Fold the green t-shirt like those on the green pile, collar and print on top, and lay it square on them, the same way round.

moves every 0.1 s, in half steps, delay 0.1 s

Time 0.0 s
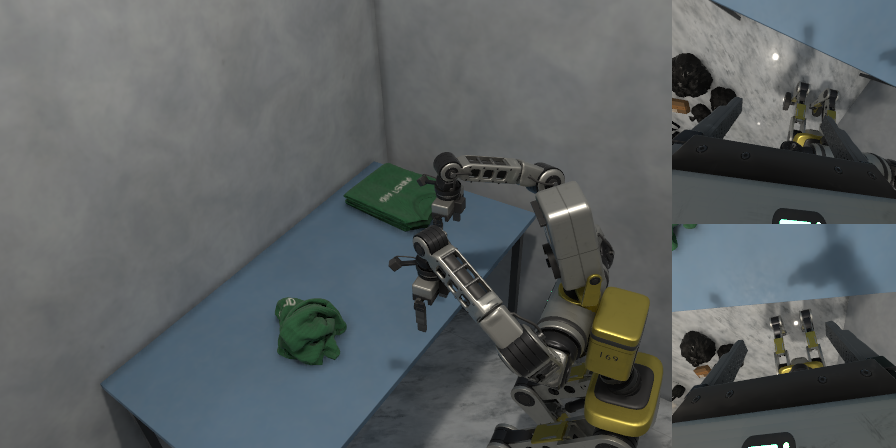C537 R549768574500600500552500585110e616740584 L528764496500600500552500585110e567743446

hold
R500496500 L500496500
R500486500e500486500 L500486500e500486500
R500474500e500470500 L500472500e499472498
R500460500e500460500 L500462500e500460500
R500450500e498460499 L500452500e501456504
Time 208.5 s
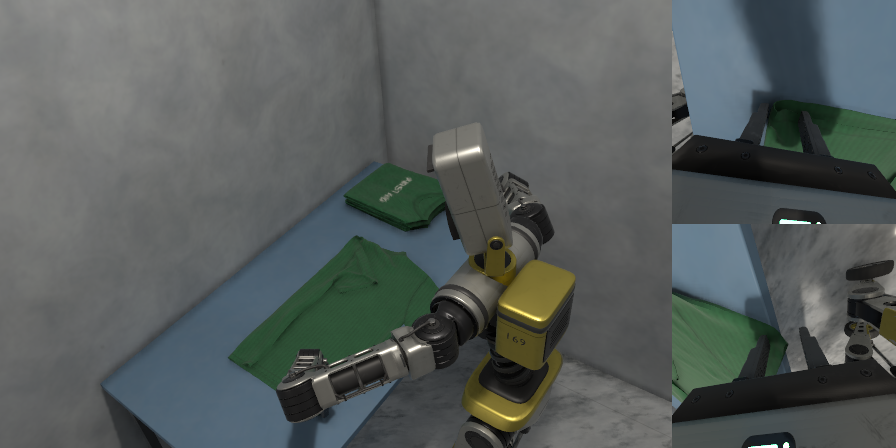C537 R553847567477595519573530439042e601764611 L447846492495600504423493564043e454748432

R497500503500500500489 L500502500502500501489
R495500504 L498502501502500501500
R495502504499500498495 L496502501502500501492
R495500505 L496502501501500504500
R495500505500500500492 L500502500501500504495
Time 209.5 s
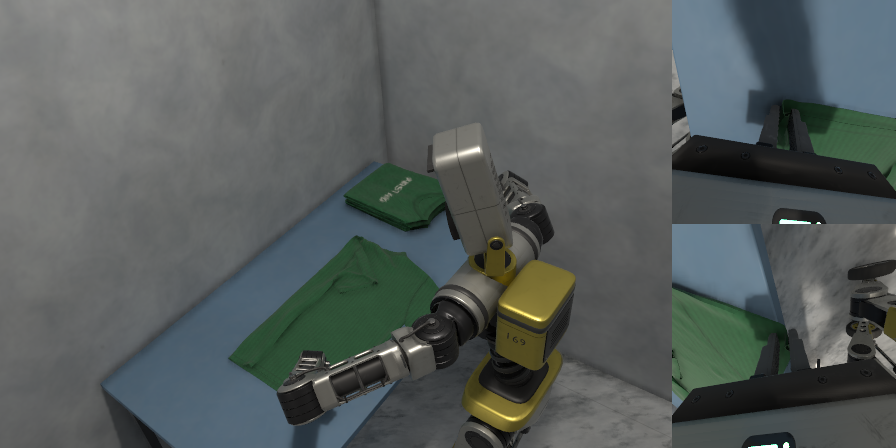C537 R550846568477595520573530439010e600763611 L447846492492599507424489564010e454748431

R495502505498500501497 L500502500501500502497
R495502505 L500502500501500502500
R497502503499500498495 L502504499501500502495
R495502504
R495502504 L499504498501500502500
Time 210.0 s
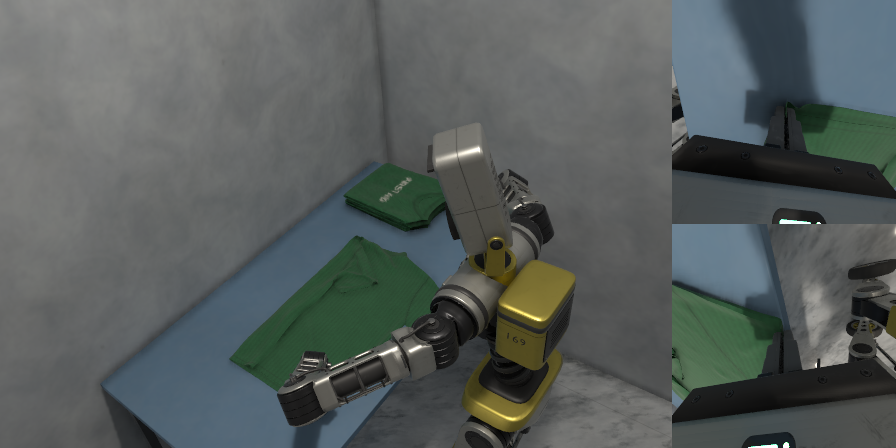C537 R549846569477596519573529439002e600762611 L447846492489599509424486564003e454748430

R499502502500500500500
hold
hold
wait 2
R497478503496500495500 L501494498499500496500
R495454504491500490500 L502484499496500495500
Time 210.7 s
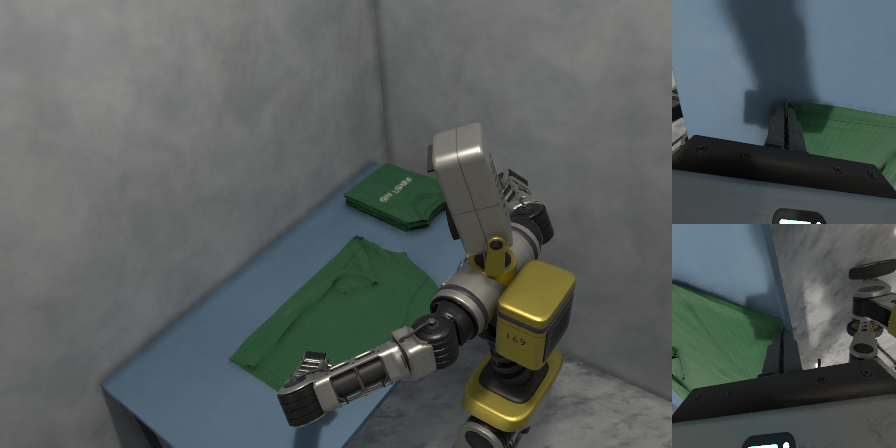C537 R549846570477595519573530439002e600762612 L447846492489599509424486563003e455748430

R491446507490500486500 L499480502496500495500
R488448510490500486500 L497480503496500495500
R482450511488500489500e493458506 L495482504496500495500
R479450514490500488500e492456509 L495484504495500497500
R476452519490500488500e491462505 L493484506495500497500
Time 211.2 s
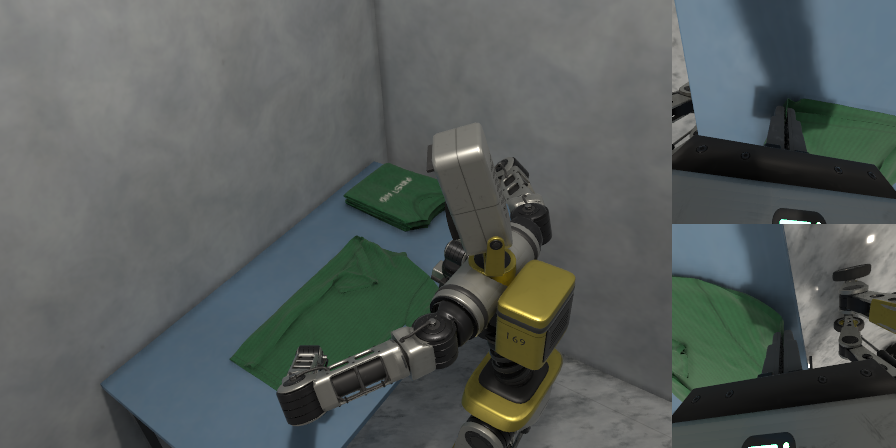C537 R546833572487599510576516437002e600751614 L446841492494600506424491564003e454746430

R473454522491500490500e492470502 L491484507496500495500
R470458525493500491500e490474503 L490484507496500495500
R466460526493500491500e484474502 L490486507496500495500
R463462529493500491500e480476502 L490486509496500495500
R460466534494500493500e478480502 L490488509495500495500
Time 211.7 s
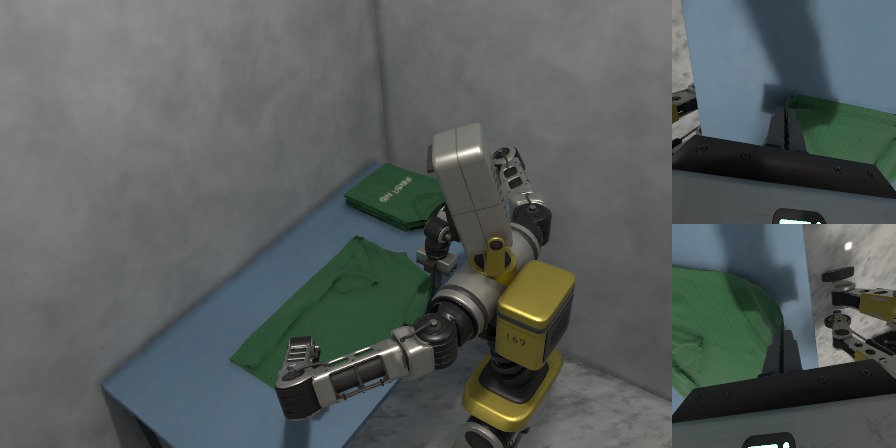C537 R538820578497600503577504436002e597743615 L444837494498600502423497564003e454744432

R458468535 L488488510
R457470537 L486490510497500497500
R455474538502500501500 L486492510496500495500
R451478541 L487492512496500495500
R449482541502500501500 L487492512496500495500
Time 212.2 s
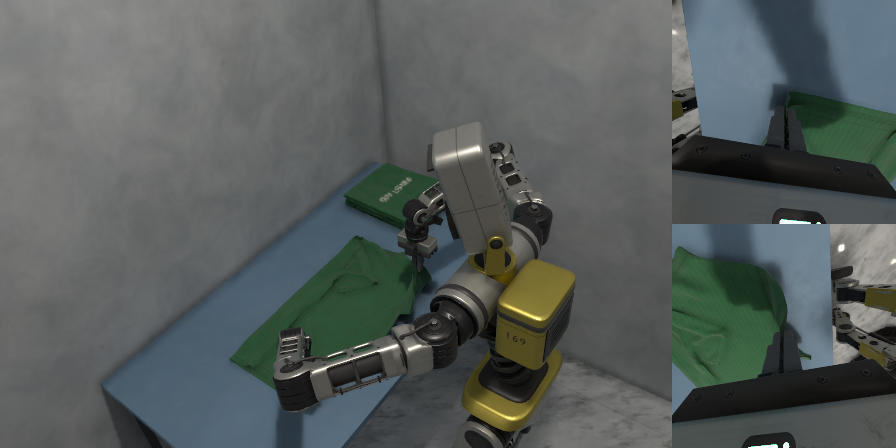C537 R527811587499600501577501436002e591738615 L441834497502600499423502564003e452743436

R447486542 L484494511495500495500
R447490542502500501500 L484496511
R448494544503500503500 L485496513497500497500
R448496544e465498493 L487498512496500495500
R448500544e460498493 L487500512496500495500e494498529
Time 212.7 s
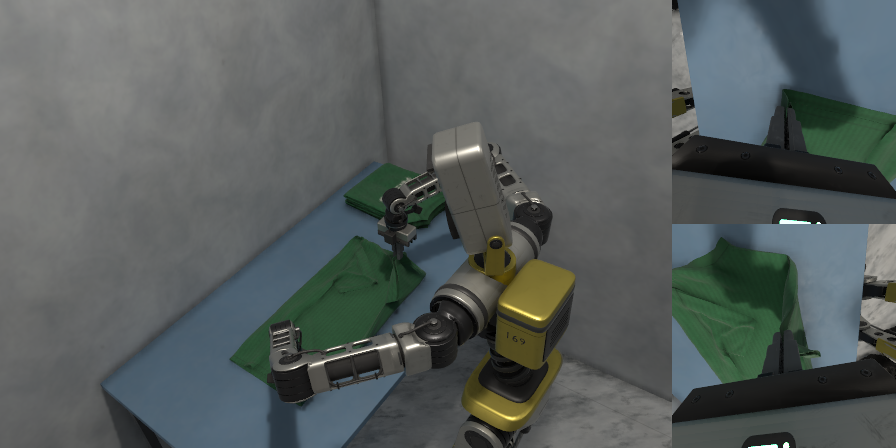C537 R512808599498600502577503436002e582738613 L437832500505600495423507564003e451743441

R448504544501500502500e460502491 L485502513496500495500e496498528
R450508543503500503500 L485500513496500495500
R449512541504500505500 L486502510495500495500
R451516539506500507500 L486504510495500497500
R453520538506500507500 L487506512497500497500
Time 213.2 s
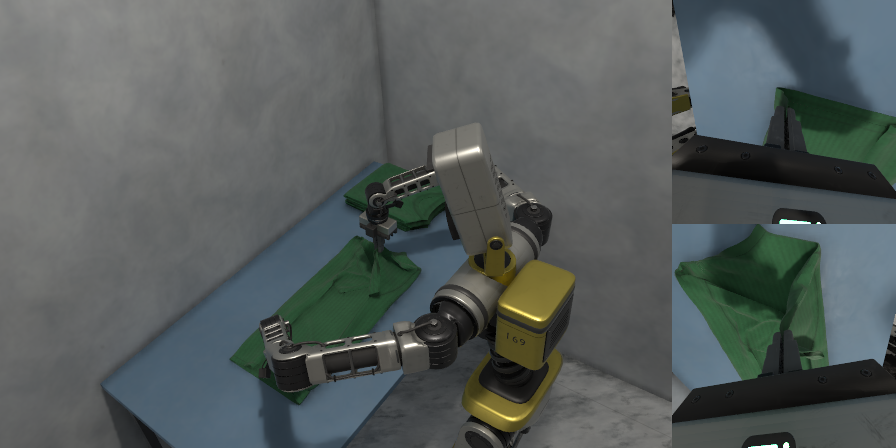C537 R498809611495600503577506436002e571739611 L433832503510599492424513563003e450744449

R455522538506500507500 L489506512496500495500
R456524535506500507500 L488508510496500495500
R457528533506500507500 L488510510497500497500
R461532532507500509500 L490510507497500497500
R465534529507500509500 L490510507496500495500
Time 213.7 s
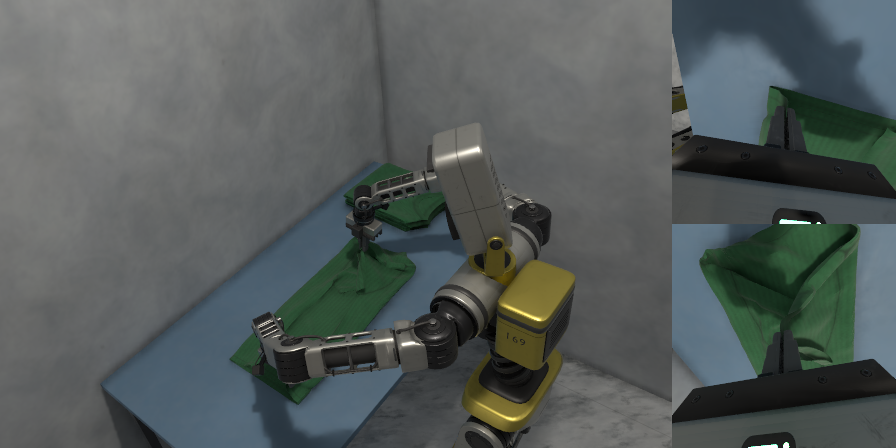C537 R486816621490599508576513437002e561745606 L429834506514598488424518563003e450747456

R470536525506500507500 L492510509495500495500
R471538523506500507500 L491512507495500495500
R475542522506500507500 L493512506497500497500
R478544519506500507500 L495512504497500497500
R483544513506500507500 L497514503496500495500
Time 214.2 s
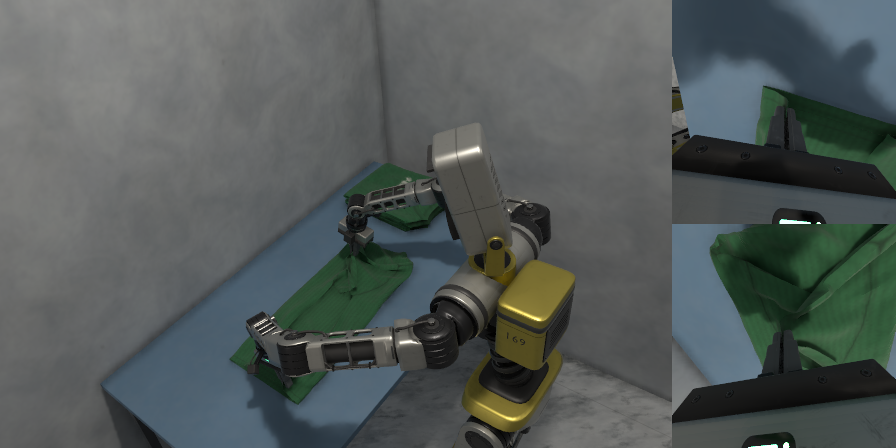C537 R478826627484598513575521438002e553752600 L427837508518597485425524562003e451750462

R486544510507500509500 L497514503496500495500
R490546507507500509500 L499514502496500495500
R495544505506500507500 L499514502497500497500
R496526501 L498508501498500499500
R498508501
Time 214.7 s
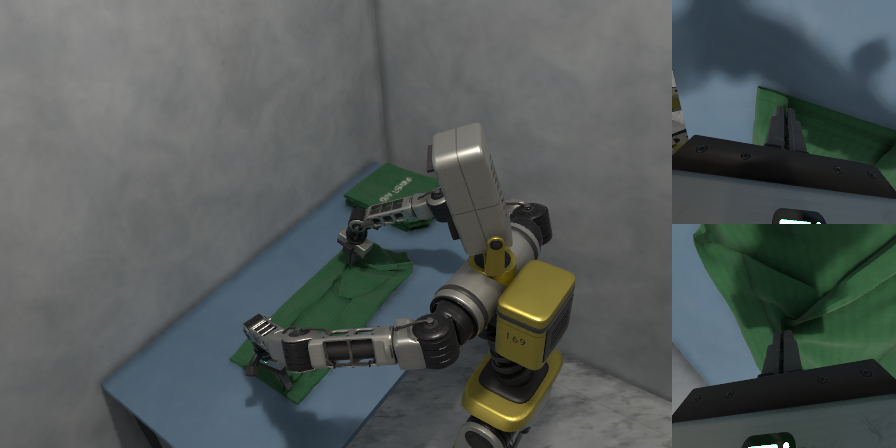C537 R474837630478596518574528439002e550760595 L426841509522596482426529561003e452755468

hold
L500500500
hold
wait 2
L495498504
L488498510
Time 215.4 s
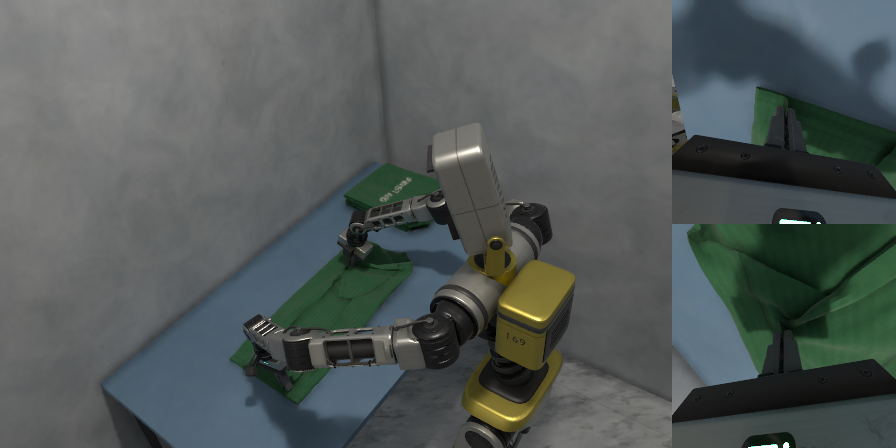C537 R474839630477596519574529439002e549761595 L426841509522596481426529561003e453755469

L484498511
L484498511
L491498507
hold
hold
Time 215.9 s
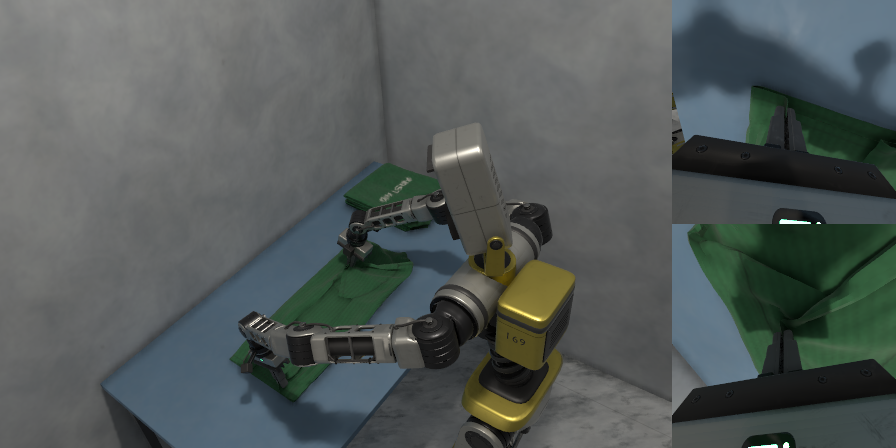C537 R474839630477596519574529439002e549761595 L423841511523596481426529561003e454757473

hold
R497500503501500502510 L495500504502500501510
R491498507503500503523 L490500507504500505523
R490498507503500503500 L490500507504500507500
R490498509503500503513 L490500509506500507513
R490496509503500503500 L490498509506500507500
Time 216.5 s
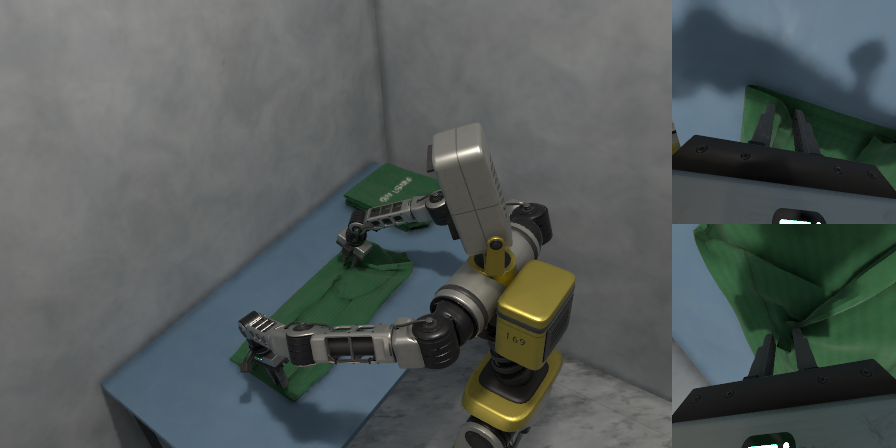C537 R473839631476595520573532439025e548761594 L421841512519597483426525562026e454756473

R490492509503500503500 L490494509506500507500
R491476507 L490476507506500507500
R493456506 L491456507505500505500
R493444506 L493446506504500505500
R496446501 L496446507504500505500
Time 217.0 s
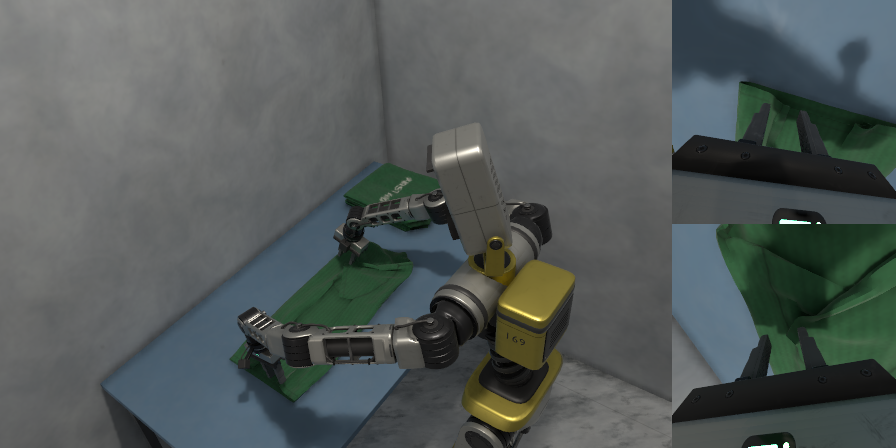C537 R470834633474594522572534440038e548759594 L419836515514598489424518563039e452752469

R509448481497500497500 L507450509505500505500
R524450460494500493500 L517452510506500507500
R531450449494500493500 L522454512506500507500
R531452449494500493500 L523456514506500507500
R531452448493500491500 L523456514506500507500
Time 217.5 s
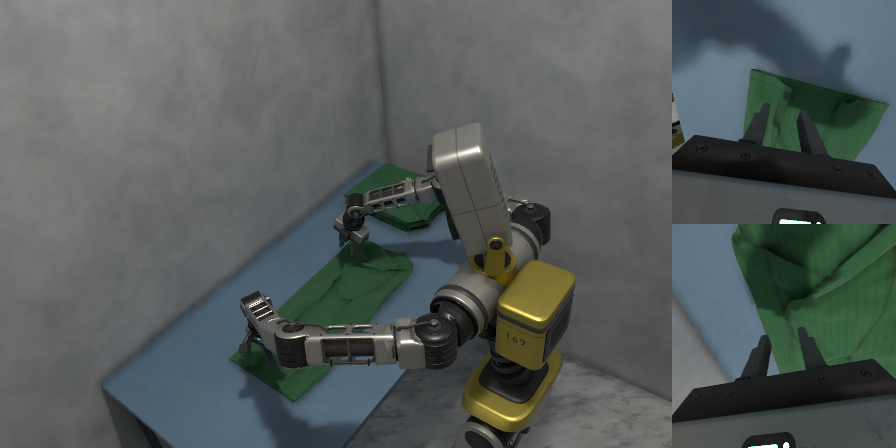C537 R474819626477595519573530439038e555748602 L421822517508599494424510564039e450743462

R531452448493500491503 L522454512506500507500e499462484
R531452448493500491500e522460512 L522454512506500507500e501468481
R531452448491502492500 L522454512506500507500e501476481
R529452448491502492500 L523456514506500507500e502474485
R529452448493500491500 L522456512506500507503
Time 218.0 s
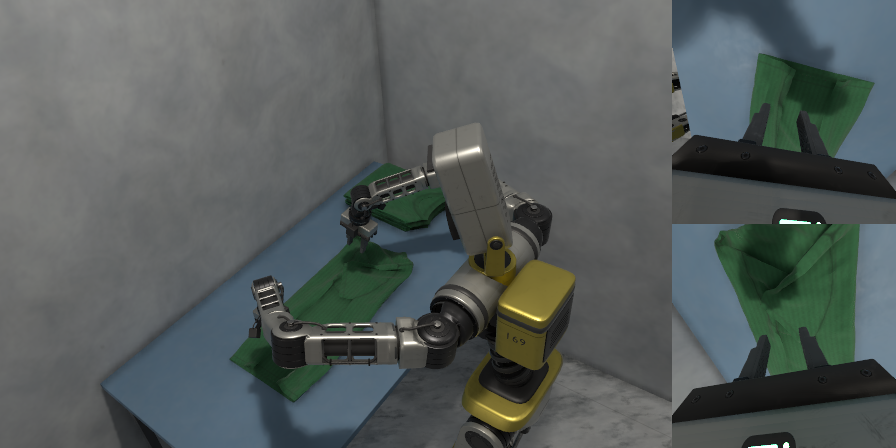C537 R482806612483598514575522437041e562738607 L427810521501600500423501564039e450734456

R531452448493500491500 L522454512506500507500
R531452448493500491500 L523454514506500507500
R529450448493500491500 L523454514504500507500
R529454454494500493500 L522458510504500507500
R517472472 L512474507
